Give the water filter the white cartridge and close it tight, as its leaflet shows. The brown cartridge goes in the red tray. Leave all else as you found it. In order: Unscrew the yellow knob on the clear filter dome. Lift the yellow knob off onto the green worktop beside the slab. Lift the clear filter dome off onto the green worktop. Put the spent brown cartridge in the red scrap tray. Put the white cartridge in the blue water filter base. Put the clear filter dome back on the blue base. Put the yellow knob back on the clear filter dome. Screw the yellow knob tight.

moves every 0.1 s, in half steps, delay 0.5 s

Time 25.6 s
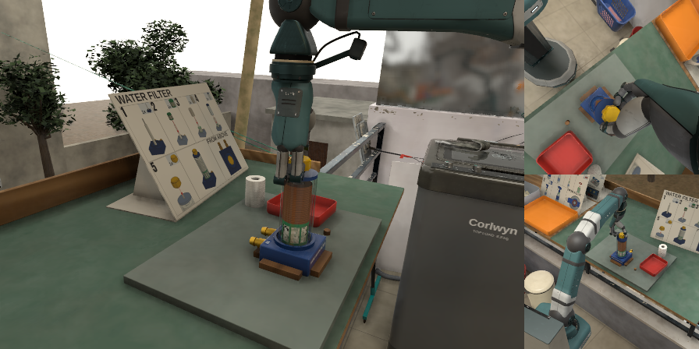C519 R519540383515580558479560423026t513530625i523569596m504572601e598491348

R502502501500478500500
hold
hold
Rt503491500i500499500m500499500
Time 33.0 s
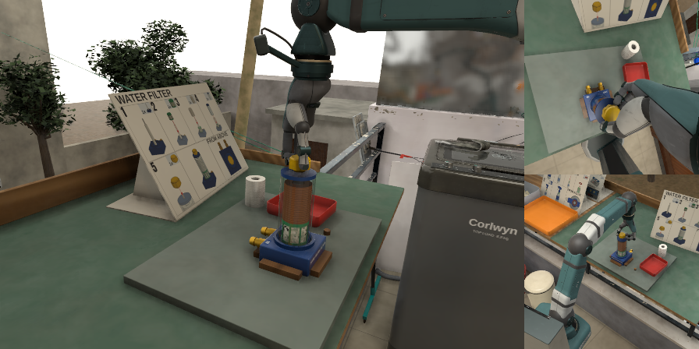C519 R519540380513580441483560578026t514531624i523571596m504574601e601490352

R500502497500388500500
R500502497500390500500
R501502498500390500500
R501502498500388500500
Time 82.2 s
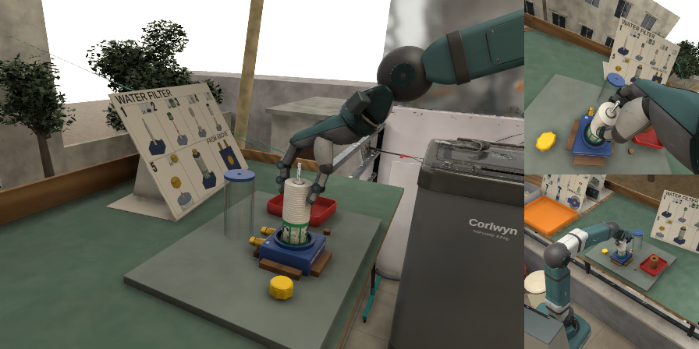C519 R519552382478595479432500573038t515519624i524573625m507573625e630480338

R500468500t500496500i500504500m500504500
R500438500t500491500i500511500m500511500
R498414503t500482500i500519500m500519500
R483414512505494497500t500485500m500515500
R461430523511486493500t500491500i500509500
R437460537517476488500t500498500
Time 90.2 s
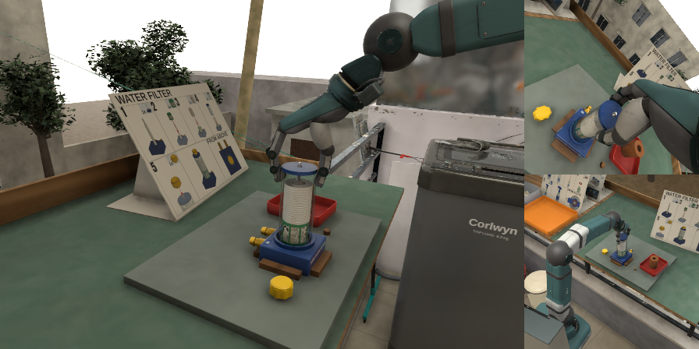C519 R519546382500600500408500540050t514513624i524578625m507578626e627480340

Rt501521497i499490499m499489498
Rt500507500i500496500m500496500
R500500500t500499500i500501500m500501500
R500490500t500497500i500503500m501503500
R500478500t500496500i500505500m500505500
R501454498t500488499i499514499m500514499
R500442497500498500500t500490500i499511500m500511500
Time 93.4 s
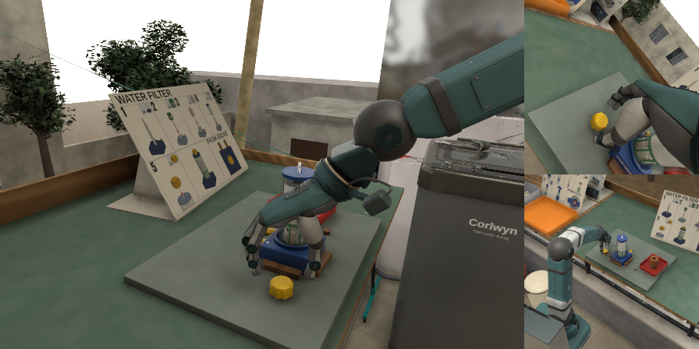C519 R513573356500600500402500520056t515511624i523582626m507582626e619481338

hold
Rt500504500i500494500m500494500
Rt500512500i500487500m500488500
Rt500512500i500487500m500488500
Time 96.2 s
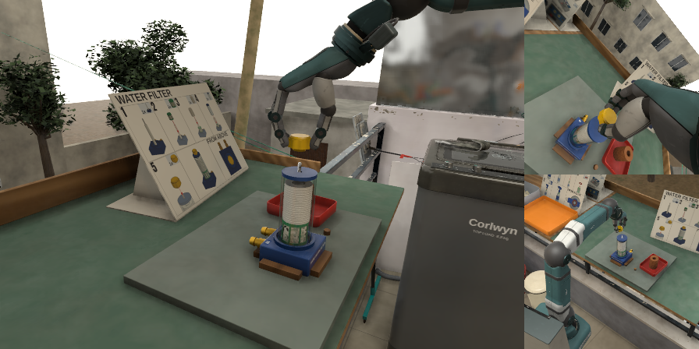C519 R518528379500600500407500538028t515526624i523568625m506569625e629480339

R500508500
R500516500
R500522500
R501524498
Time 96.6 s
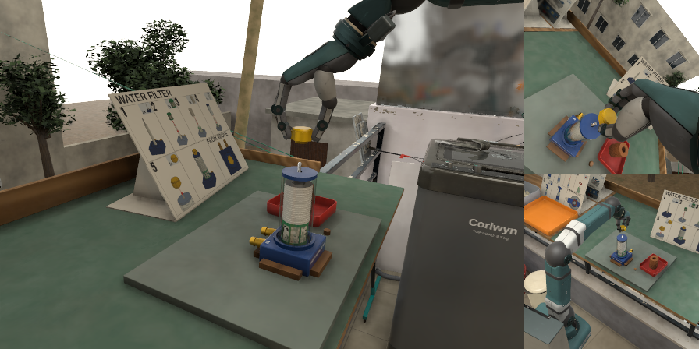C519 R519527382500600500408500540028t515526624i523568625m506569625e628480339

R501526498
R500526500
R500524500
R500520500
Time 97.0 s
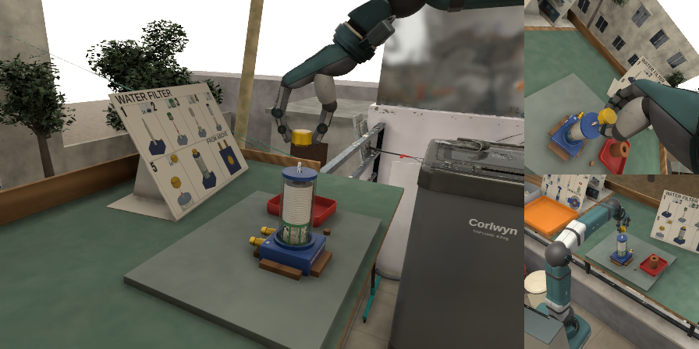C519 R519528382500600500408500540028t515526624i523568625m506569625e628480339

R500518500
R500516500
hold
hold
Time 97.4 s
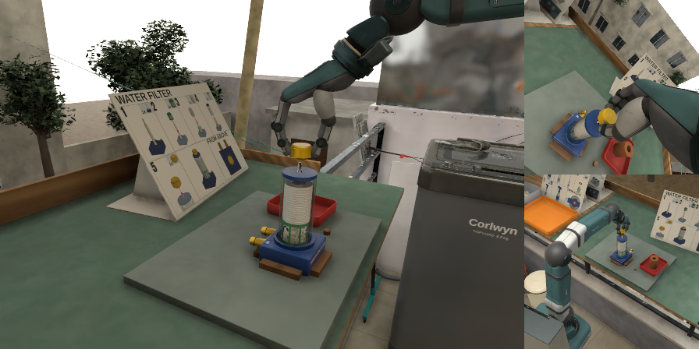C519 R519534382500600500408500540028t515526624i523568625m506569625e629480339

Rt502517496i499491498m500492497
R502498501t501506499i500497499m500497499
R502490501t500499500i500501500m500501500
R500480500t500497500i500503500m500503500
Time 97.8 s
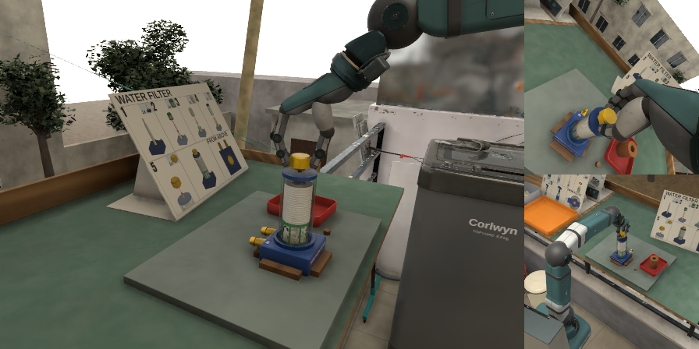C519 R519538382500600500408500540028t515526624i523568625m506569625e628480339

R500460500t500495500i499505500m500505500
R500448500t500488500i500512500m500512500
R499456502t500490500i500509500m500509500
R499472502m500505500
R500486503t500498500
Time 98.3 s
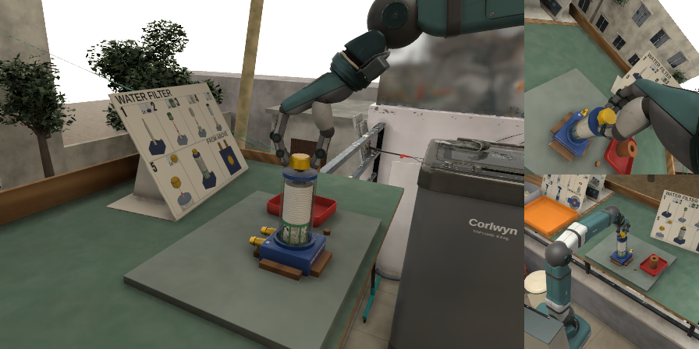C519 R519537382500600500408500540031t515524624i524570625m506570625e628480339

hold
R500500500
hold
Ri500501500
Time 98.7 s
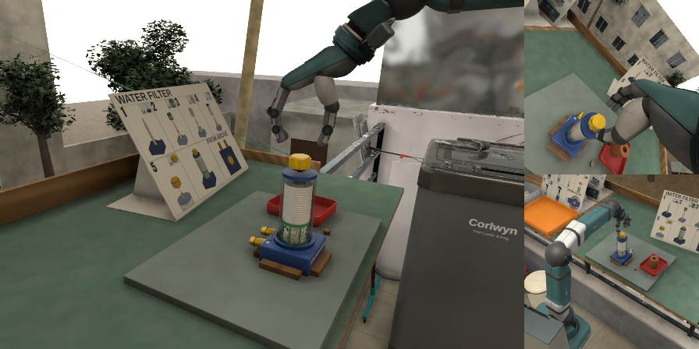C519 R519528382500600500408500540052t515514624i523580625m506581625e628480339

Rt516509501i501511500m500504501
Rt541528494i502529495m500520502
Rt553551478i503547483m499543497
Rt538566461i502548474m498560482
Rt498568454i501530481m498545480
Rt485546467i500511491m499523485
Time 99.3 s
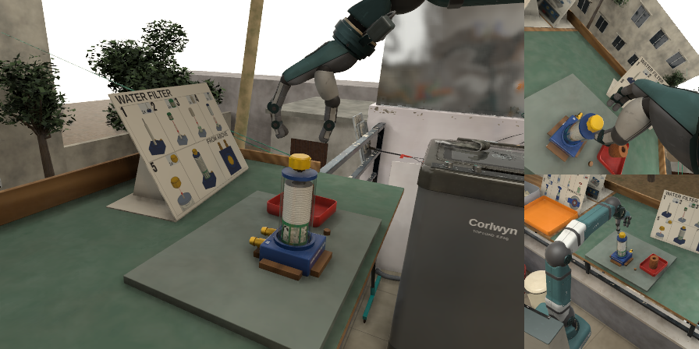C519 R519527382500600500408500540053t515513624i523581625m506581625e628480339

Rt489519486i500506494m500511490
Rt497504496i499496502m500503497
Rt502498502i498474511m500483509
Rt502497503i497451510m500455514
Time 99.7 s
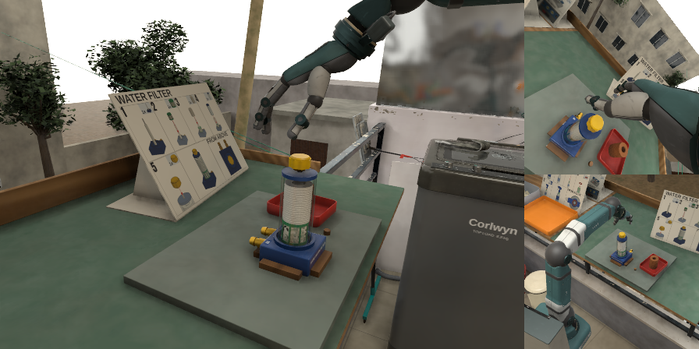C519 R519527382500600500408500540052t571559606i526627611m505624623e628480339

Rt502496504i498453501m500444505
Rt504495503i499468493m500456495
Rt503497502
Rt503498501m500492496
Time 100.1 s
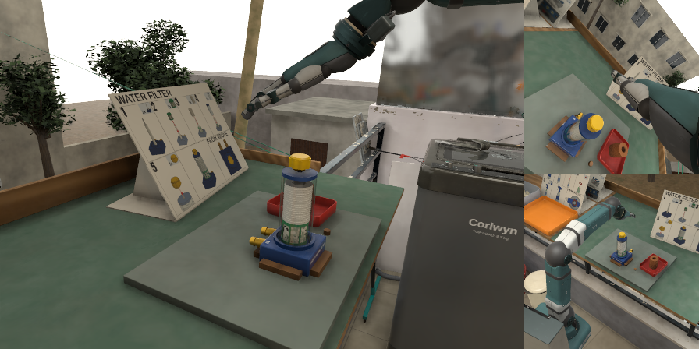C519 R519527382500600500408500540028t560602575i526640600m504650605e628480339

hold
Ri499487492m500485491
R500502500502494494500
R498502499503486487500i500491495m500490494
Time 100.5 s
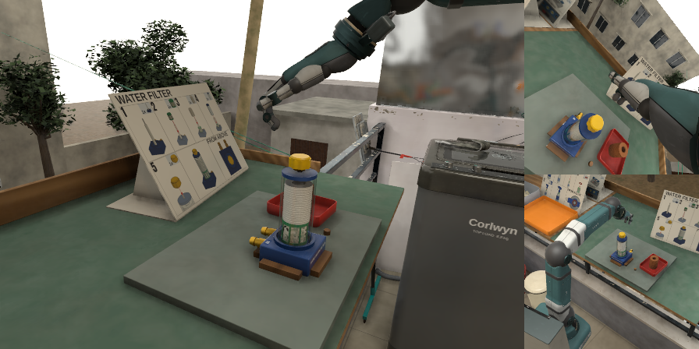C519 R519527382500600500408500540000t562598579i523586608m505592615e628480339

R496504499506476477500i500497498m500497498
R493504499508466468500t499500500i500497498m500496497
R494506498506460464500m500497498
R494506498504458463500
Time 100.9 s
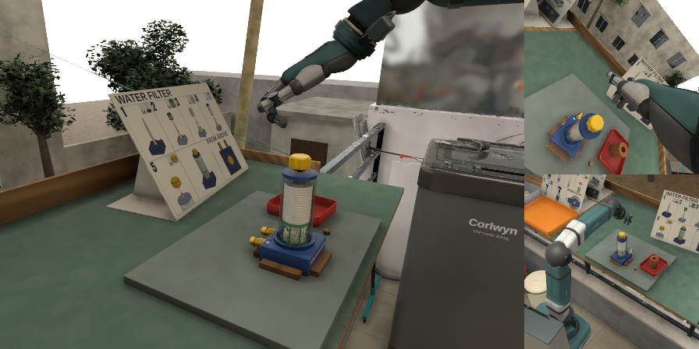C519 R519527382500600500408500540000t565596580i523577604m505581610e628480339

R494506498503458464500
R496506499501458467500
R498504499500468474500t501500500
R498502499498480483500
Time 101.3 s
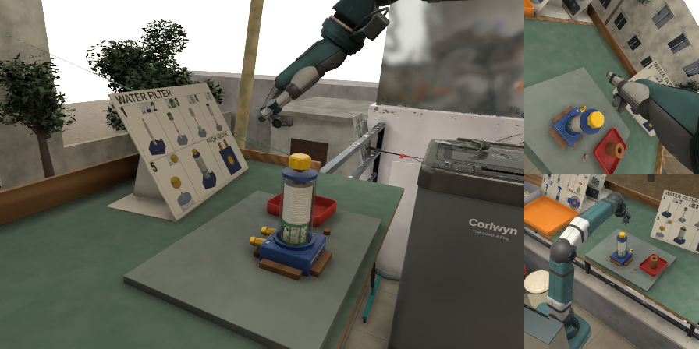C519 R519527382516599506404514524000t564596580i523568597m505570603e621481342

hold
R500500500500498497500
hold
hold
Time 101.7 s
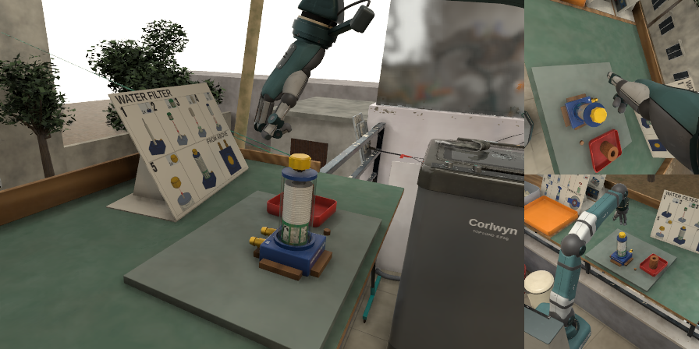C519 R519528382538591517408539494000t564596580i523566596m505568601e606487347

Rt518482504
Rt516480509
Rt516479508
Rt513475508
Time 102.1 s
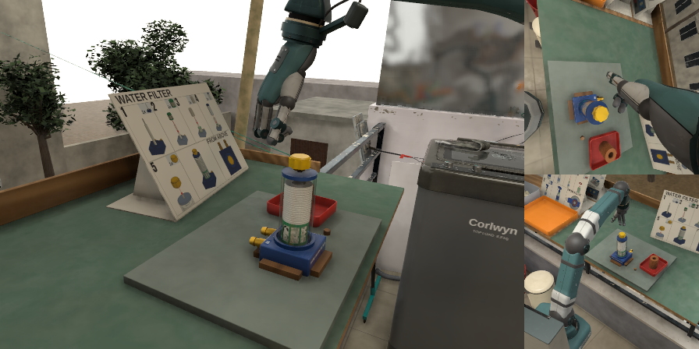C519 R519529382543588520412546485000t565596580i523566596m505568601e602489348

Rt508477509
Rt505477508
Rt504478507
Rt501480507
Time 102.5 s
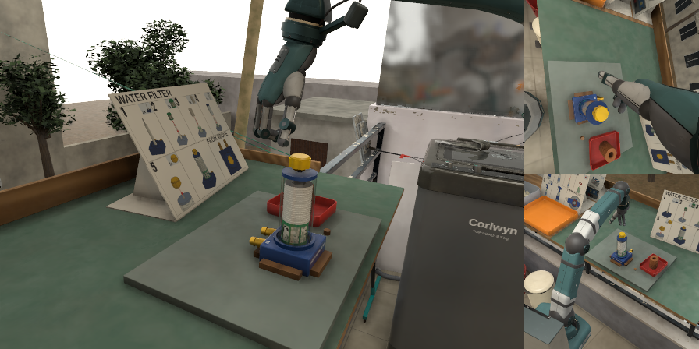C519 R519529382543588520412546485000t579581586i523566596m505568601e602489349

Rt500483505
Rt496479507
Rt495474506
Rt496473504
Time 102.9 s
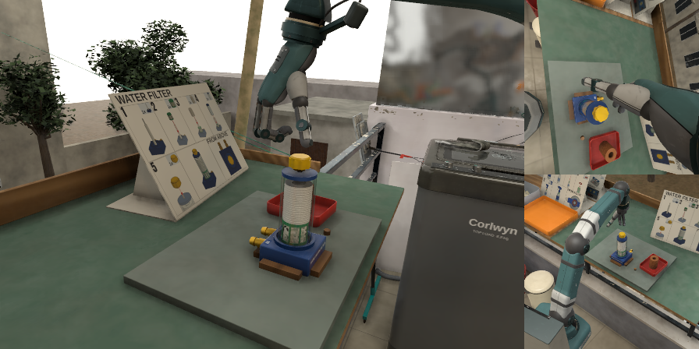C519 R519529382543588520412546485000t588554596i523566596m505568601e602489349

R500500500500498500500t494474502
R501502498501486498500t491476502
R500502497505472497500t489483504
R501502496508448493500t488490504
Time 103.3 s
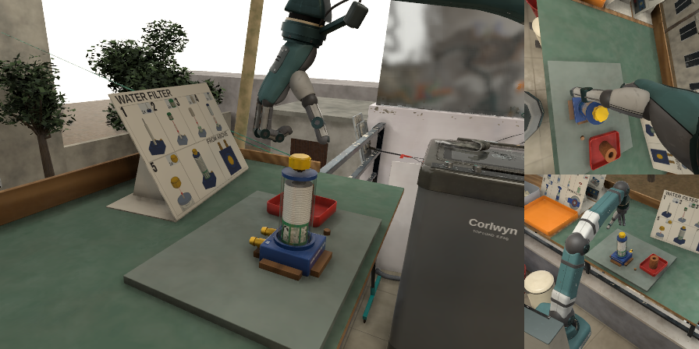C519 R519529382543588520412546485018t588534603i523566596m505568601e602489349

R504504495509426489500t486495506
R505506494510414487500t484497507
R504506495510410487500t482498507
R505504497509410489500t482499506
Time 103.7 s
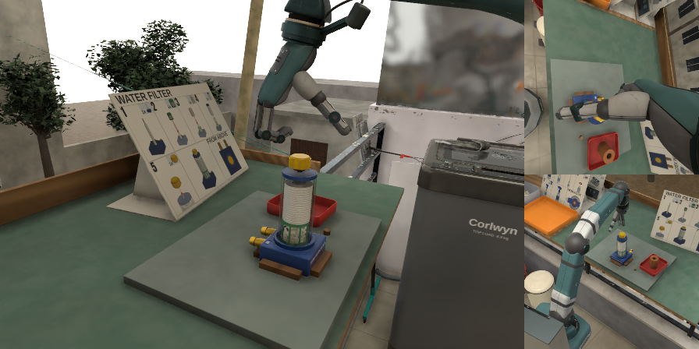C519 R519529382542587524414547479054t579498608i523566596m505568601e602489348

R507504498509410489500t482499505
R508504499506410489500t480500504
R507504501506412489500t480500503
R506506502503414490500t481501502
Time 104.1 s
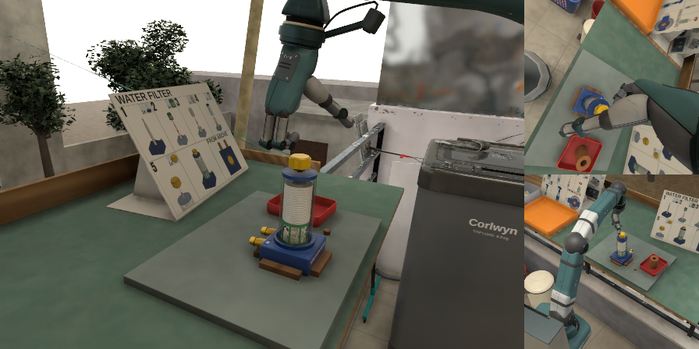C519 R519530382527582550441555441061t561490616i523566596m505568601e601489347

R506504502503414490500t482501501
R506502502502418491500
R505502504501424493500
R503504505499442494500
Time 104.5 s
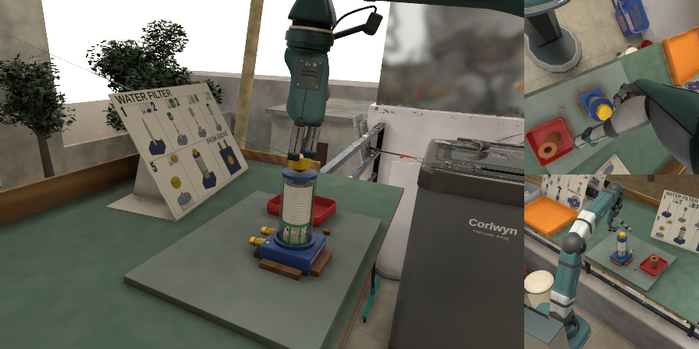C519 R519530382494578562494562422062t537490623i523566596m505568601e603488346

R502502504498464496500
R502500501500482497500
hold
hold
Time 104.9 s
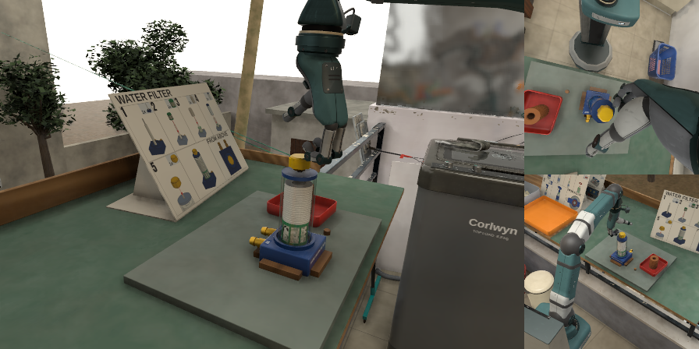C519 R519531382463578550545562436061t516491624i523566596m505568601e606487345

R500510500
R498522499
R500532500
R500538500
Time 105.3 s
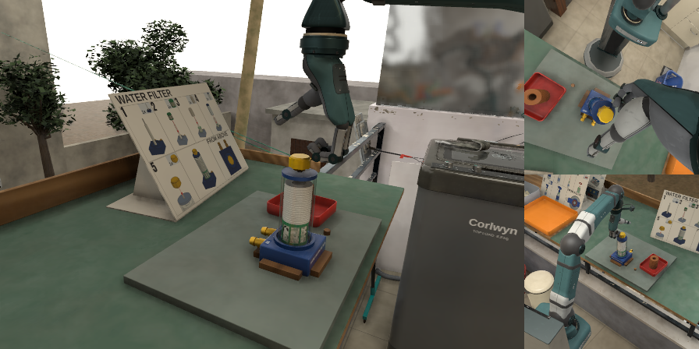C519 R519532382454580539561560448061t515491624i523566596m505568601e607486345

R498532503
R495518503
R495508503
R499502502
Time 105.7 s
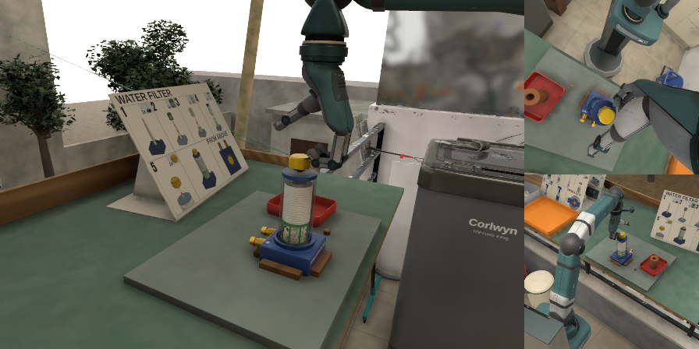C519 R519535382454580539561560448061t515491624i523566596m505568601e607486345

Rm500500501
hold
Rt499500499
Rt497505501
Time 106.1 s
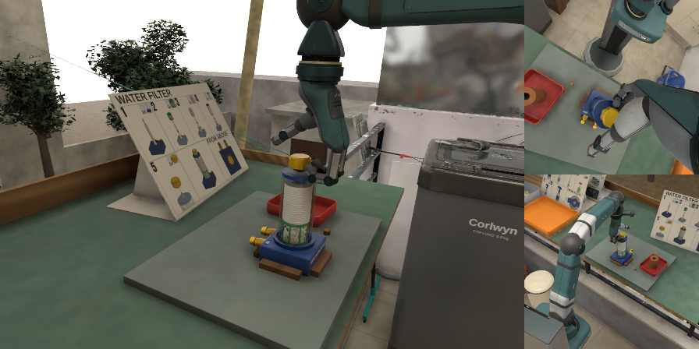C519 R518541382454580539561560448061t515491624i523566596m505568601e607486345

Rt496518503
Rt495516502
Rt498517502
Rt501517501
Rt502516500
Rt502516499
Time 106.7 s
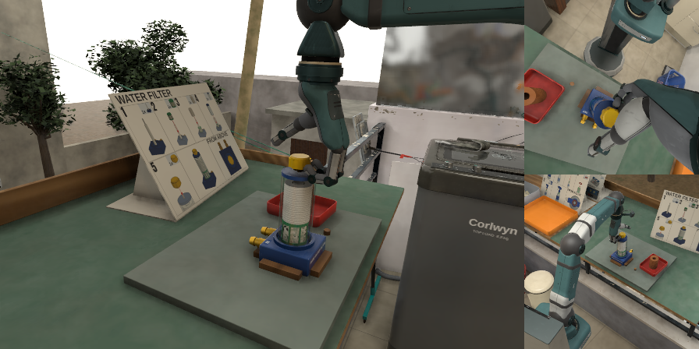C519 R518541382454580539561560448060t515492624i523566596m505568601e607486345

Rt502516498
Rt503515498
Rt503516497
hold
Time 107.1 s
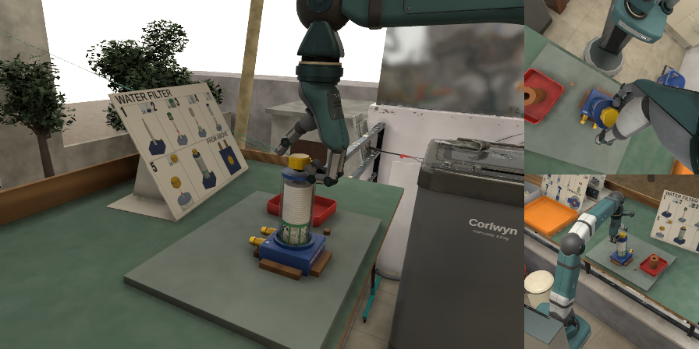C519 R518541382454580539561560448039t511513627i523566596m505568602e607486345

hold
R500502500500516500500
R498502499500534500500
R498504499500562500500
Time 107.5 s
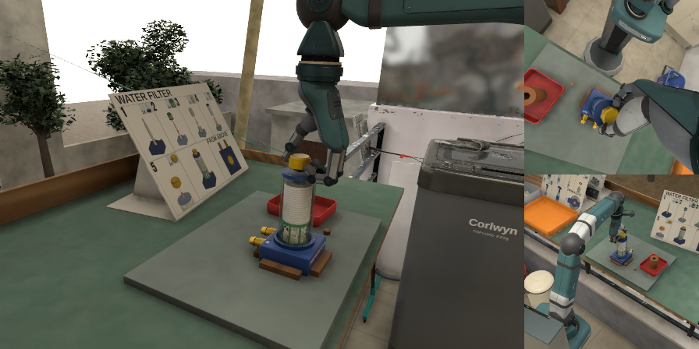C519 R518540382454580539561560448027t513526626i523566596m505568602e606486345

R497504498500586500500
R496502499500602500500
R496504499500608500500
R496504499500610500500
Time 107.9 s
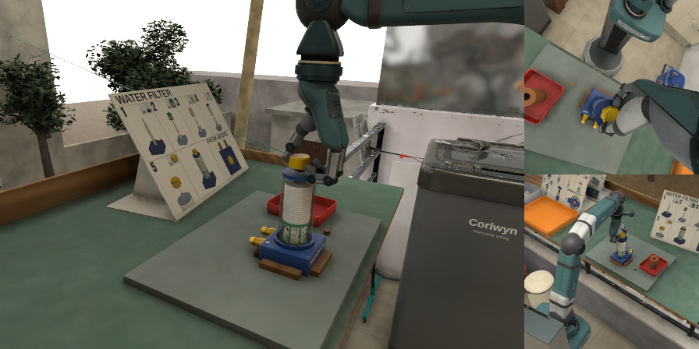C519 R518540383456580541558560446025t513527626i523566596m505570602e606487345

R494502501500612500500
R495504503500614500500
R495504503500614500500
R496502505500616500500
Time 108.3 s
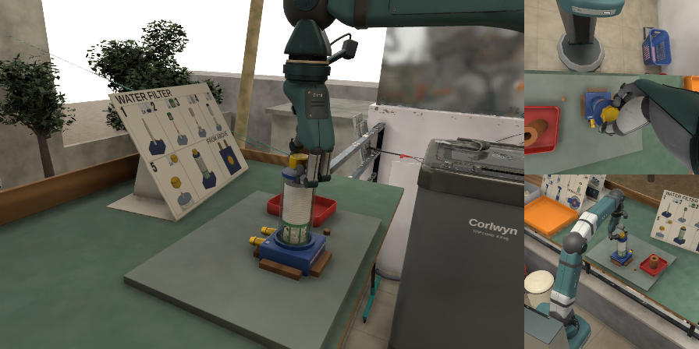C519 R518540383480580557526560425025t514528626i523566596m505570602e602489346

R498504506500616500500
R498504506500618500500
R499504507500618500500
R501504506500616500500
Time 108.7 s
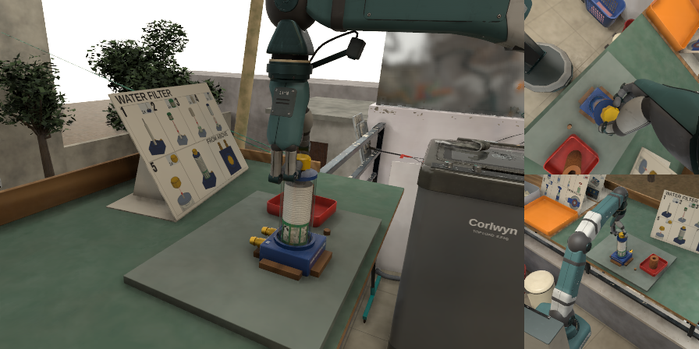C519 R519540383533580550455560434025t514528626i523566596m505570602e595493349

R501504506500616500500
R502502504500616500500
R503502505500614500500
R505504504500614500500
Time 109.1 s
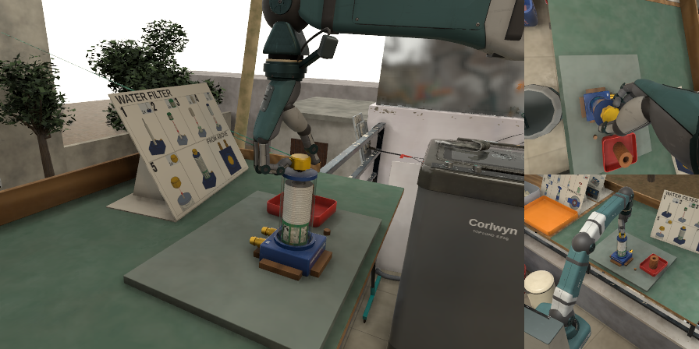C519 R520540382559580513422560482025t514528626i523567596m505570602e593495353

R506504502500612500500
R506502502500610500500
R504502501500608500500
R506502499500606500500
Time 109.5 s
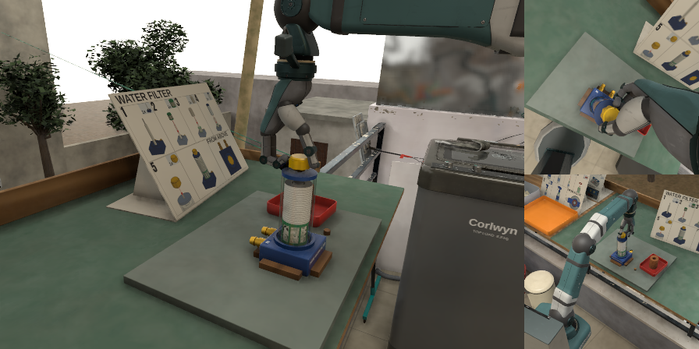C519 R520540381544580459441560554025t514528626i523567596m505570602e597493353

R504504498498606499500
R504504498498604499500
R502502497500602500500
R502502497500598500500
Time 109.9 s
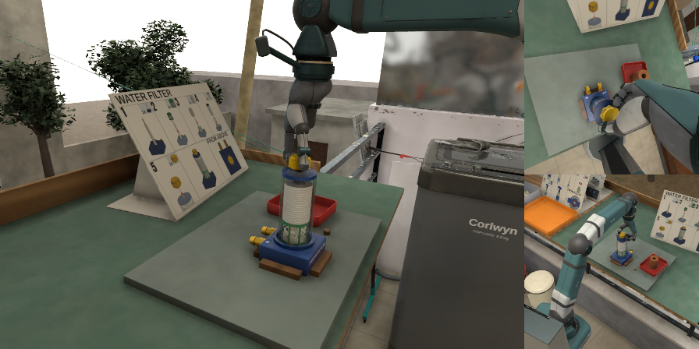C519 R519540381499580440501560580025t514528626i523566596m505569602e603489351

R502504497498592499500
R501504496498570499500
R501502498498546499500
R500502500500522500500
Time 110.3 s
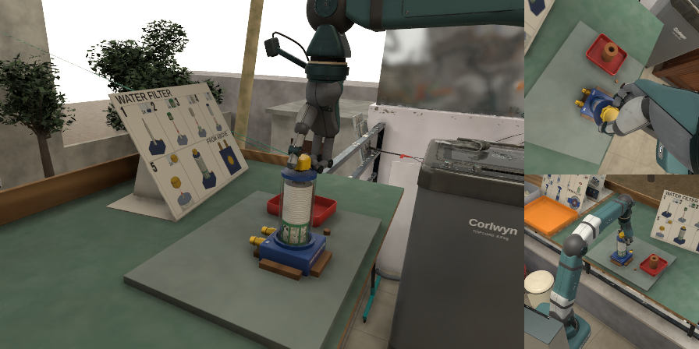C519 R518541381461580455552560560025t514528626i523566596m505569602e608486348

R500504500500506500500
hold
hold
Rt503491500m500499500
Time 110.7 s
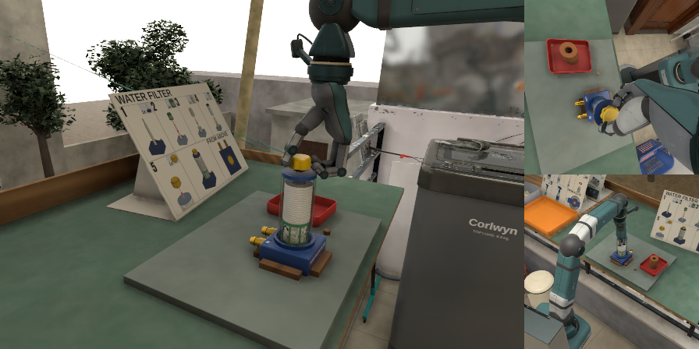C519 R518541382440580493579560509025t514528626i523566596m505569602e610485346

Rt506489500
Rt507487500
Rt503487500m500501500
Rt497489499
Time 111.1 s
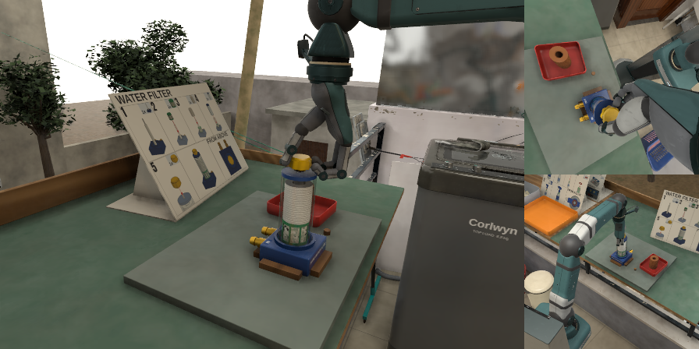C519 R518541382440580500580560501025t514528626i523566596m505569602e610485346

Rt495493499
Rt495497499
Rt497500500
Rt499501500
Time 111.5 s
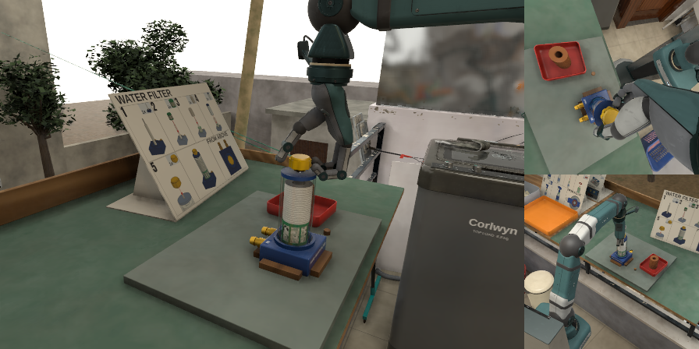C519 R518541382440580499580560501036t520516626i523566596m505568601e610485346

hold
hold
R502498501500488500500
R505498504500472500500
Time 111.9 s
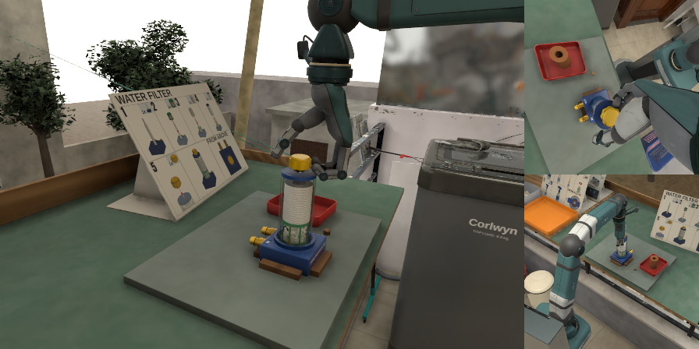C519 R518541382440580499580560501045t516508626i523566596m505569601e610485346

R505498507500448500500t500502500
R502500507500426500500t500505499
R497500507500410500500t500506499
R495500506500400500500
R495500506500396500500
R493500505500394500500t500501500
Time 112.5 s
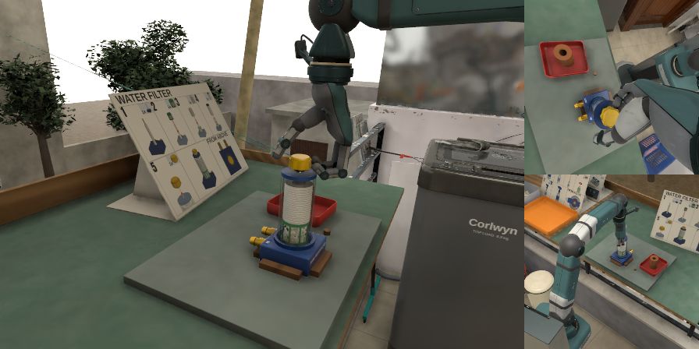C519 R518541382440580495580560506044t514509626i523566596m505569601e610485346

R490500503500392500500
R492500501500392500500
R493500499500390500500
R491500498500388500500t500501500
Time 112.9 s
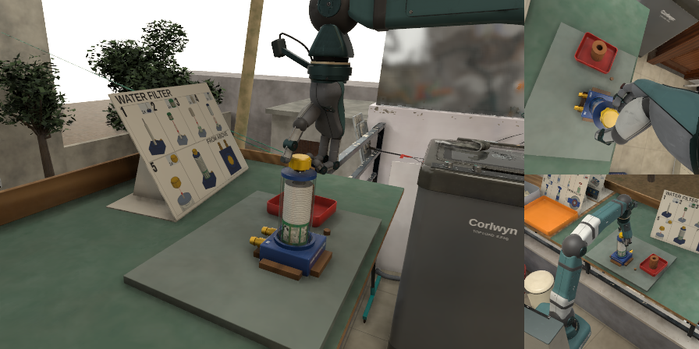C519 R519541382453580463563560549039t515514625i523566596m505569601e608486348

R491502495500386500500
R492502494502384501500
R496500492500384500500
R497498490500384500500
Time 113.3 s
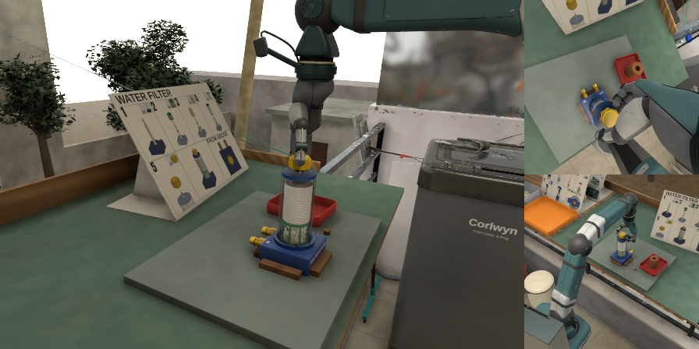C519 R519541382500580440501560580038t515515625i523566596m505569601e602490352

R497500490500382500500
R500500490500382500500
R503500493500382500500
R506500492500384500500
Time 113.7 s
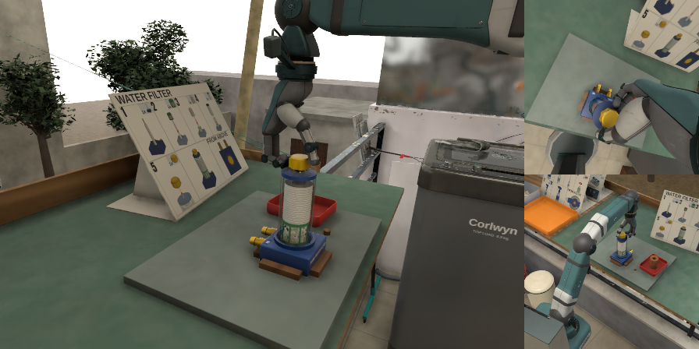C519 R519541382545580460440560553037t515516625i523566596m505569601e595494354

R506500492500384500500
R507500495500384500500
R508498496500386500500
R508498499500386500500
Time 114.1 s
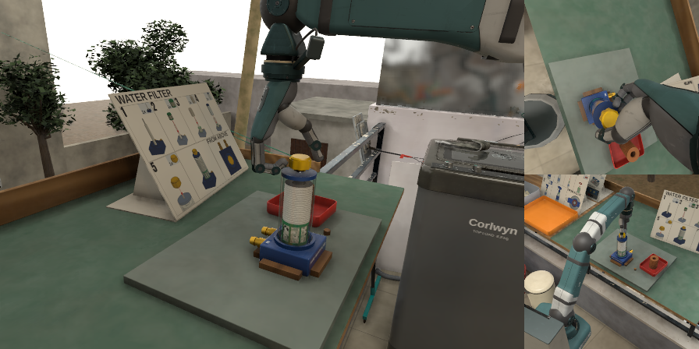C519 R519541382559580510421560487037t515516625i523566596m505569601e592496352

R510500500500388500500
R509500502500392500500
R509500502501398498500
R505500504500408500500
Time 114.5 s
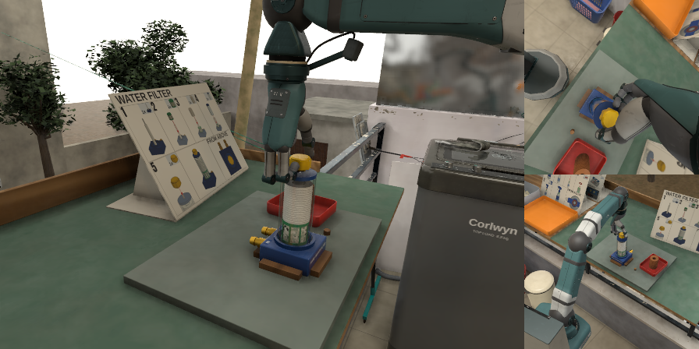C519 R519541382530580552459560431037t515516625i523566596m505569601e596493349

R501500506500432500500
R498500506500458497500
R498500503498480499500
R499500502500494500500
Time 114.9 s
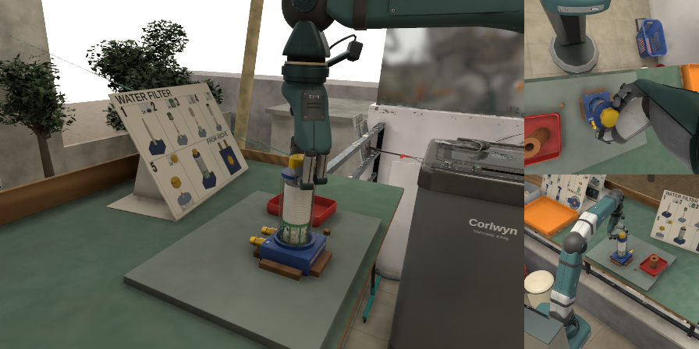C519 R519541382481580557524561424037t515516625i523566596m505569601e603488346

hold
hold
hold
hold
